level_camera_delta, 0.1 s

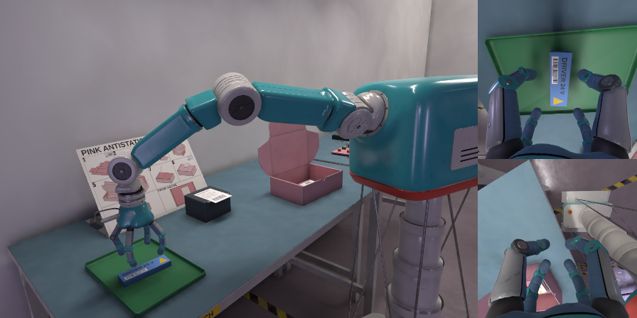R 564 336 1239, -8 100 -4, -37 -7 -93, 35, tips 0 -24 123, 25 0 123, 0 24 123, -25 0 123. L -262 410 689, 1 100 -1, -100 1 5, 81, tips 0 47 123, 48 0 123, 0 -47 123, -47 0 123. Base. Camera 1282, -1 27 96, 100 5 0

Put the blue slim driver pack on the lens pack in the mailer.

R500500500500500500499t500500500i500500500m500500500r500500500 L494506495500501502499t500500500i500500500m500500500r500500500 B500500500
